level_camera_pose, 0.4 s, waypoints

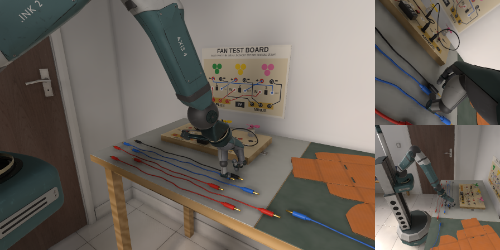R 127 352 598, 12 99 -12, 71 0 70, 17, tips 19 23 111, 18 65 108, 6 43 74. Base. Camera 364, -1 31 95, 100 3 0
R532588399512599488571500570017t500500500i500500500m500500500 B500500500

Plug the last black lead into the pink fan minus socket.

R533585399512598488571500570011t499506496
